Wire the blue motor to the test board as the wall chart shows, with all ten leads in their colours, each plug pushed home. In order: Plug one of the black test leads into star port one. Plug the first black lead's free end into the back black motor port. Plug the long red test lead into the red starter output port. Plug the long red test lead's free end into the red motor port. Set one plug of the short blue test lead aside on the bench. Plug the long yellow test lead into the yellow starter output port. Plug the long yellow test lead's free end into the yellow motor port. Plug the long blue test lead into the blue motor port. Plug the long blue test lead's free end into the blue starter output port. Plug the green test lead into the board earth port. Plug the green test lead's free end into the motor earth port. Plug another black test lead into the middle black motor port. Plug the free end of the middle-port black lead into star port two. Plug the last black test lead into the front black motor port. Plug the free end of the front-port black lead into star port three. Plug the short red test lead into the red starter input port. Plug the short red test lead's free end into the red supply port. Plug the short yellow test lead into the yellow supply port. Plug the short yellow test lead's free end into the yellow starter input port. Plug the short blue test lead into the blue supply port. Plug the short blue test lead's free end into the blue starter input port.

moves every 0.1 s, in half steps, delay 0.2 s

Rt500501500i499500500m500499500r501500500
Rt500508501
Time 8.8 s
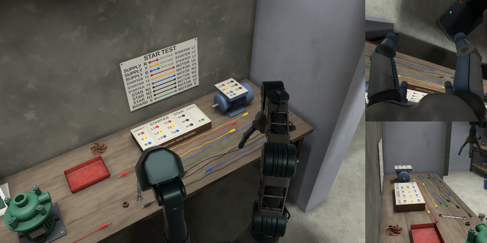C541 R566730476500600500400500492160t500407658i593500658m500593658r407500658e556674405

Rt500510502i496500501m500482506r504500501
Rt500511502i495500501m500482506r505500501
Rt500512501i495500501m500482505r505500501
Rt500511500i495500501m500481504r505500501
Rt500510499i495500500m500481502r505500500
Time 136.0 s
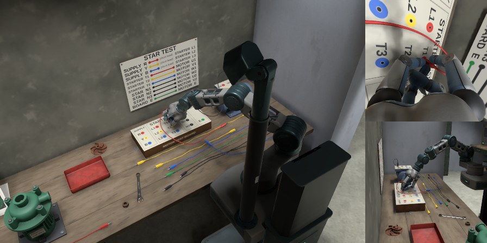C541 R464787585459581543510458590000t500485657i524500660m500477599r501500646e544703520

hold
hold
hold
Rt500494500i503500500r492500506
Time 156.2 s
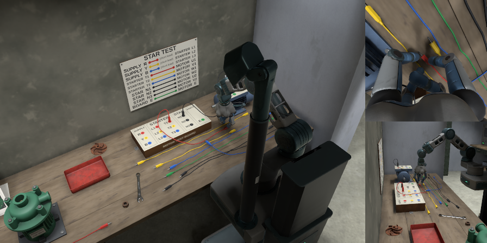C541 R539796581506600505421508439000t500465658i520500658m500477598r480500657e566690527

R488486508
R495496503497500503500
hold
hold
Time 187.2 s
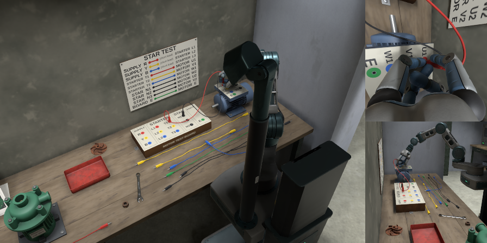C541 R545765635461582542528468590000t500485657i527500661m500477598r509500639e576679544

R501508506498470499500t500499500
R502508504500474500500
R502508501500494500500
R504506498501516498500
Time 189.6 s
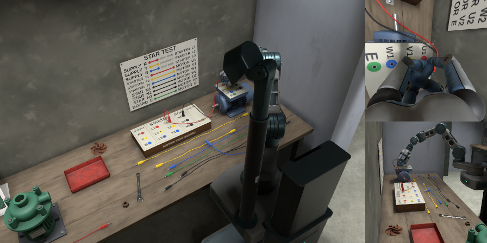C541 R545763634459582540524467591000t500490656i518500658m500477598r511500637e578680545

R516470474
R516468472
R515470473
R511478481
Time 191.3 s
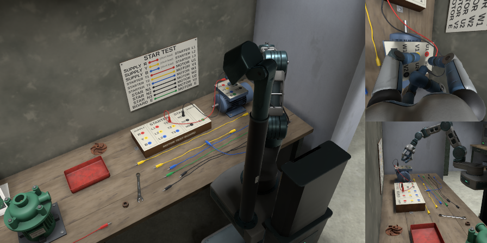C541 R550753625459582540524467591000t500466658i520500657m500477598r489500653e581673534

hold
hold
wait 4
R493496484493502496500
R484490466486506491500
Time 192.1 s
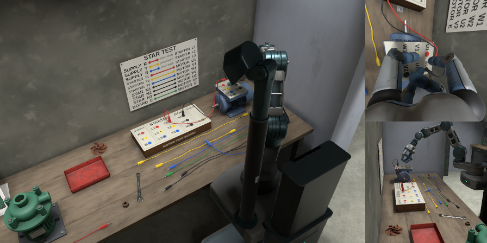C541 R550753625459582540524467591000t500465658i520500657m500477598r481500657e581673534

R471484447480510486500
R463484435476512482500
R459500437473512480500
R457520446471514478500
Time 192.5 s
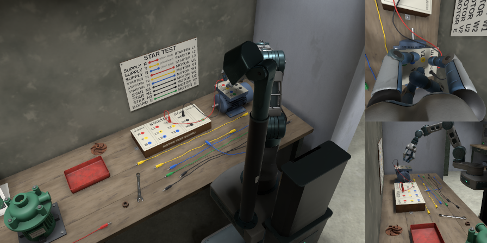C541 R547751617467589533527475593000t500465658i520500657m500477598r481500657e577670530

R458544460471516478500
R457560467472514477500
R456570471472514477500
R458572475475514477500
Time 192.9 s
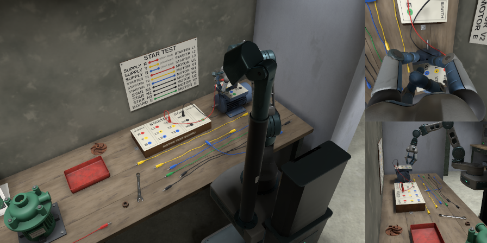C541 R538757606483597516534490594000t500465658i520500657m500477598r481500657e567669529

R469558482481512482500
R479538488489508488500
R491518492495504493500
hold
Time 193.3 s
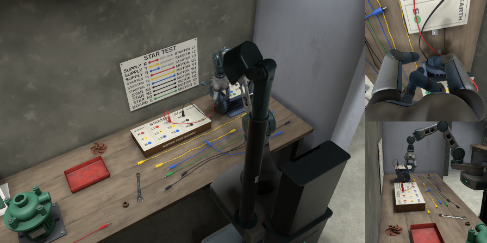C541 R531770601498600501541500591000t500465658i520500657m500477598r481500657e554674537

hold
hold
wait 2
Rt500510503i507500500r493500500
Rt500516499
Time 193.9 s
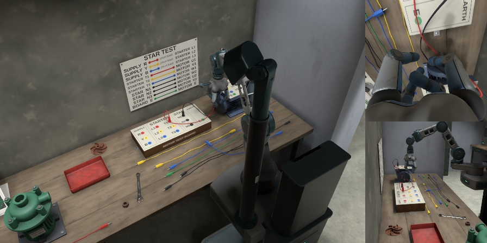C541 R530772600500600500542500591000t500465658i520500657m500477598r481500657e552675539

Rt500525490
Rt500528485
Rt500526483
Rt500521485
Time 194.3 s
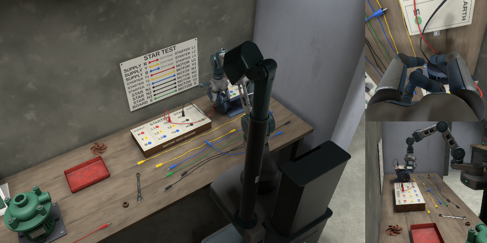C541 R530772600500600500542500591000t500487653i526500657m500477598r474500657e552675539

Rt500518486
Rt500516486
Rt500515486
Rt500513487
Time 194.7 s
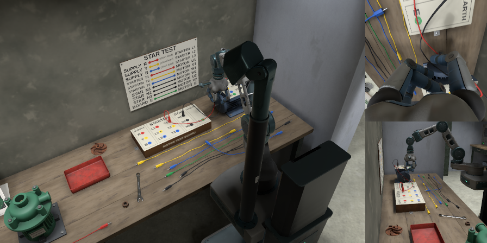C541 R530772600500600500542500591000t500514635i527500657m500478598r474500657e552675539

Rt500511489
hold
Rm500496501
hold
Rm500495500
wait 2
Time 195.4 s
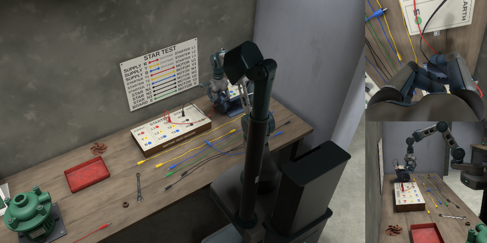C541 R530772600500600500542500591000t500521629i527500657m500481596r474500657e552675539

Ri493500500r506500500
hold
Ri495500500
hold
Rr501500500
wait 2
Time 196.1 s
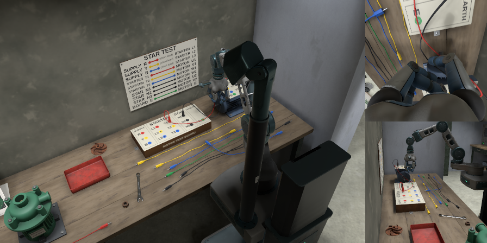C541 R530772600500600500542500591000t500521629i520500657m500481596r480500657e552675539

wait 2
R492510504507500498500
R482522506515500494500
R469538506525500489500
R466546506530500486500
R472546505526500488500
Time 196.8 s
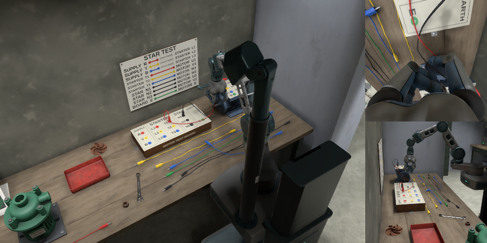C541 R528775601503600507542493590000t500521629i520500657m500481596r480500657e550675538

R481542505518500491500
R490538502509500495500
R496534502
R499532502
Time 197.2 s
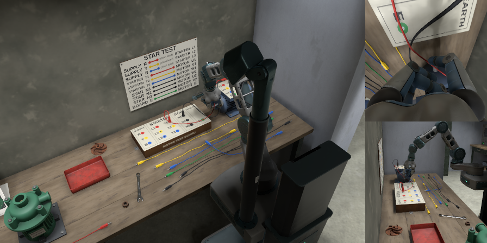C541 R523785603510597522541476588000t500521629i520500657m500481596r480500657e541676537

R500532500
R500530497
R500528497
R500518500
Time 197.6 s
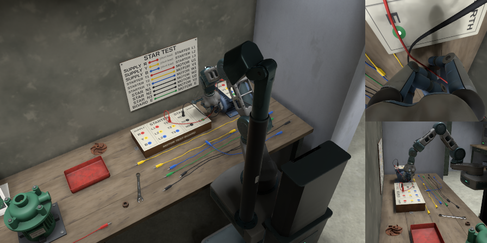C541 R523792603511597523541475588000t500521629i520500657m500481596r480500657e539679540

hold
hold
hold
hold
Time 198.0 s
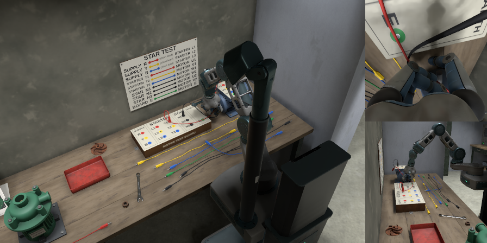C541 R523795603511597523541475588000t500521629i520500657m500481596r480500657e538681542

hold
hold
Ri491500499r509500499
hold
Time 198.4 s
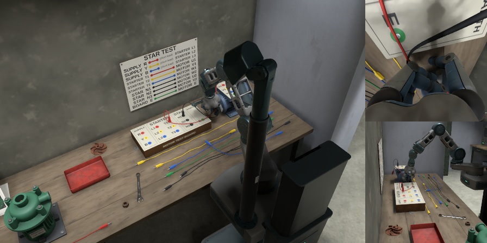C541 R523795603511597523541475588000t500521629i520500657m500481596r480500657e538681542

Ri491500498m500495500r509500498
Ri489500496r511500496
hold
Ri494500498r506500498
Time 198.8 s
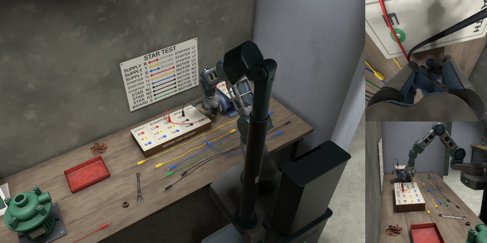C541 R523795603511597523541475588000t500521629i511500656m500481596r489500656e538681542

hold
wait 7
R500482500
R502464501
R502456501e518484481
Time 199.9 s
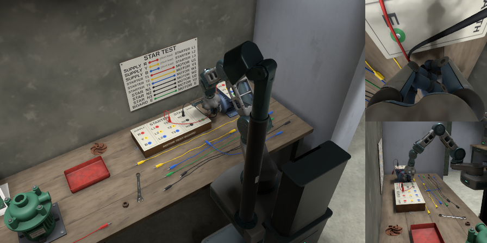C541 R523794603511597523541475588000t500521628i508500655m500481596r492500656e538681542

R503458503501500498500
R503460503
R499458502
R500458503
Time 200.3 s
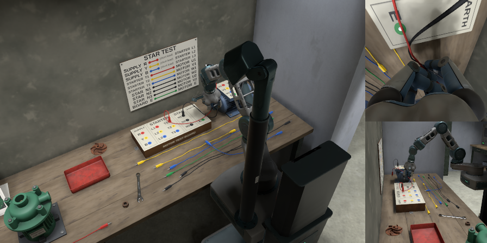C541 R523785603511596524541474587000t500521628i508500655m500481596r492500656e541678538

R503458503500500500500
R502458501
R500462503
R500478503
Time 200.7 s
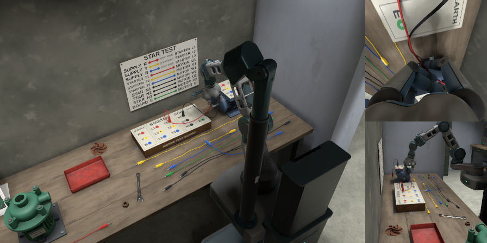C541 R523776604511596524541474587000t500521628i508500655m500481596r492500656e543675535

hold
hold
R500500500
hold
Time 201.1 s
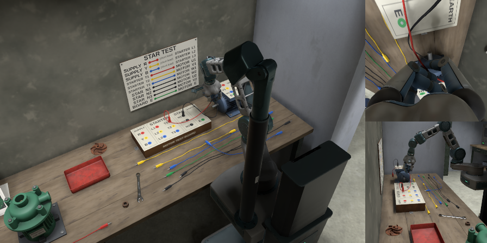C541 R523772604511596524541474587000t500521628i508500655m500481596r492500656e543673533

hold
hold
hold
hold
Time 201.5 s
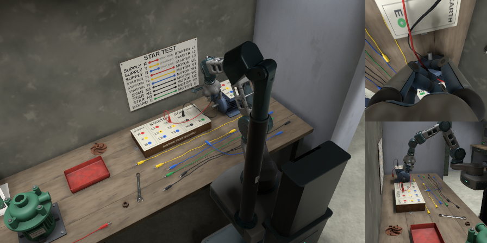C541 R523772604511596524541474587000t500521628i508500655m500481596r492500656e543673533

hold
hold
R500482500
R500464500
R502444501
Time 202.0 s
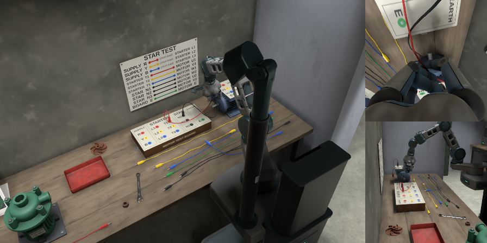C541 R523772604511596524541474587000t500521628i508500655m500481596r492500656e543673533

R503430503
R503424503497500500500
R502424501
R500424503
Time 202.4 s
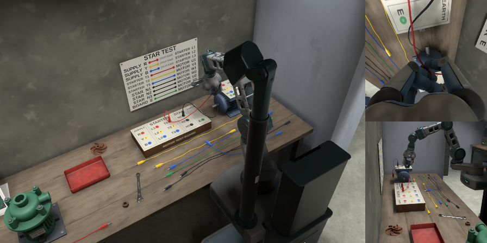C541 R524759604511597524541474587000t500521628i508500655m500481596r492500656e545671529

R500424503
R502424504
R503424503
R504426498500504500500
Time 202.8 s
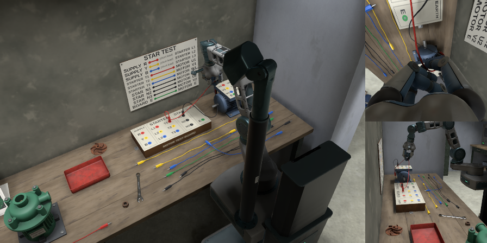C541 R524743605510597523541475588000t500521628i508500655m500481596r492500656e546669526

R508432491500506500500
R514446477498512499500
R518462466498520499500
R522480458500524497500
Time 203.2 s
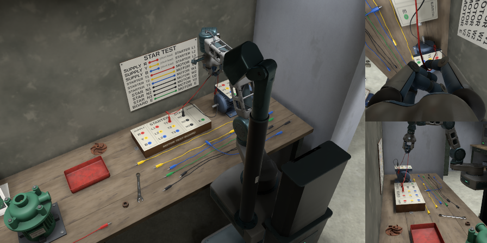C541 R525727604510597523544475586000t500521628i508500656m500481596r492500656e542669525

R526494454500524497500
R526504454497524497500
R524508455498524499500
R522508458500522497500
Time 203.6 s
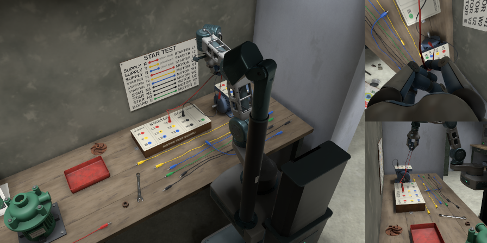C541 R530723595514597521557475578000t500521628i508500656m500481596r492500656e540667520

R526506456500522497500
R523506457498522499500
R521506460498520499500
R513504475500514500500
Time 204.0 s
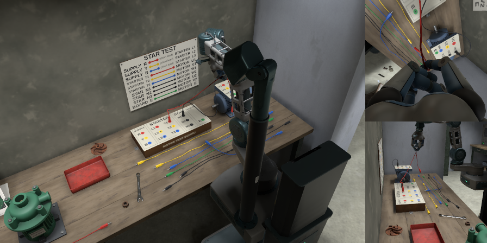C541 R535724585518597518569475568000t500521628i508500656m500481596r492500656e544665514

hold
hold
hold
hold
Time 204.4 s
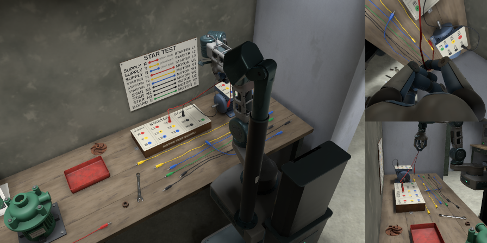C541 R537725581519597517574474562000t500521628i508500656m500481596r492500656e546664509

hold
hold
hold
hold
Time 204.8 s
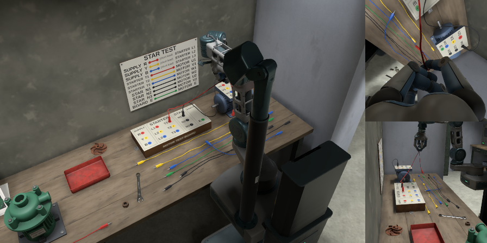C541 R537725581519597516574475562000t500521628i508500656m500481596r492500656e546664510

hold
hold
hold
hold
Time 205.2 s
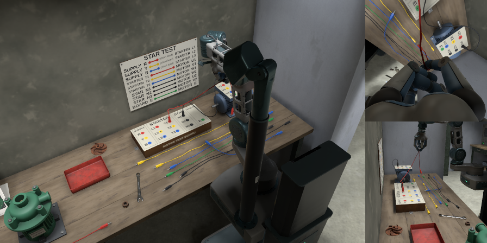C541 R537725581519597516574475562000t500521628i508500656m500481596r492500656e546664510

hold
hold
hold
hold
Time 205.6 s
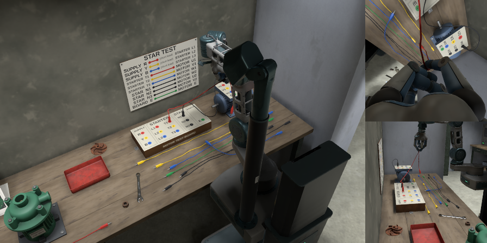C541 R537725581519597516574475562000t500521628i508500656m500481596r492500656e546664510

hold
hold
hold
hold
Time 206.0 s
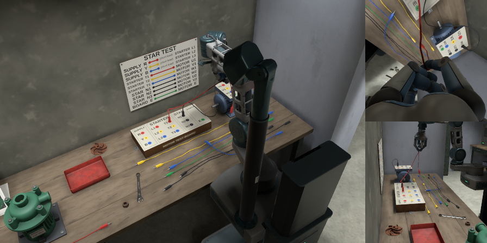C541 R537725581519597516574475562000t500521628i508500656m500481596r492500656e546664510

hold
hold
hold
hold
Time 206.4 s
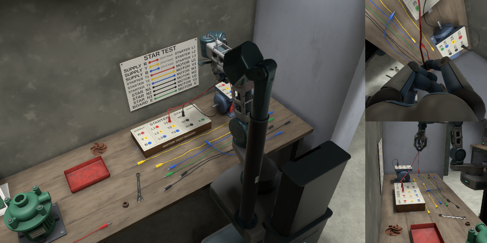C541 R537725581519597516574475562000t500521628i508500656m500481596r492500656e546664510

hold
hold
hold
hold
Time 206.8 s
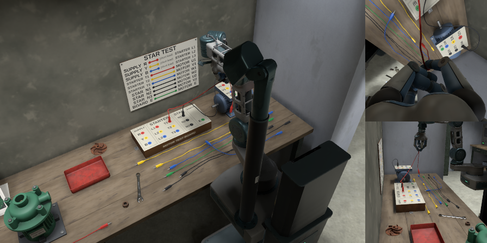C541 R537725581519597516574475562000t500521628i508500656m500481596r492500656e546664510

R504512501e517500501
R509528502
R516546503
R516556503500498500500
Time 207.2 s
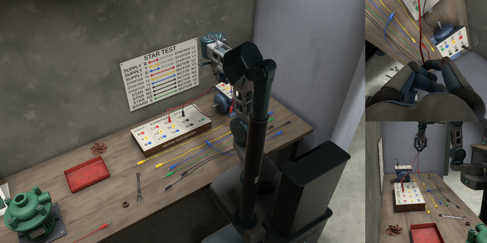C541 R538727581520597516574474562000t500521628i508500656m500481596r492500656e547664510

R516560503
R517562504
R513562503
R507560498
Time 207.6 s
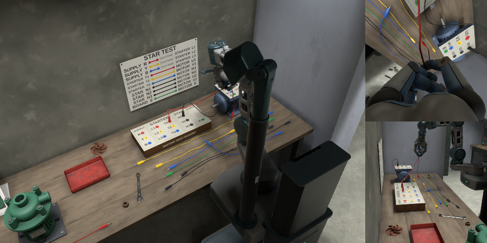C541 R541738582520597516574474562000t500521628i508500656m500481596r492500656e553664509

R492552491499502502500
R482544485499504502500
R471536481500504503500
R468530479500504503500
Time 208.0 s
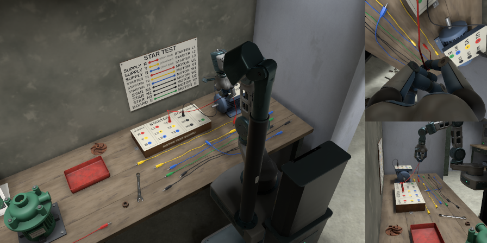C541 R541751581520597515575475562000t500521628i508500656m500481596r492500656e554664510

R467526480500504503500
R467528480499504502500
R467528480499506502500
R467528480
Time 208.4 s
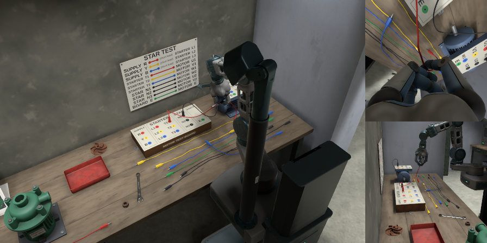C541 R534757577519597515577476559000t500521628i508500656m500481596r492500656e551664510

R467528480499504502500
R467528480499504502500
R468530479499504502500
R468530479500504503500
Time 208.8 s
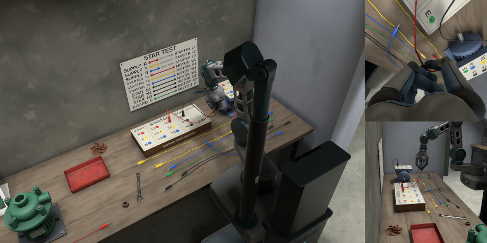C541 R527763573519597513579477557000t500521628i508500656m500481596r492500656e547664511

R467530480500506503500
R469530482
R469528482499504502500
R467528480499504502500
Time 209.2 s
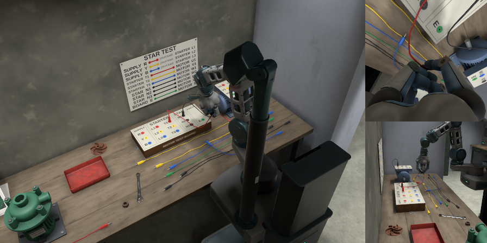C541 R520770568519597512581477554000t500521628i508500656m500481596r492500656e542665512

R467530480499506502500
R469530482
R470530480499504502500
R471528481499504502500
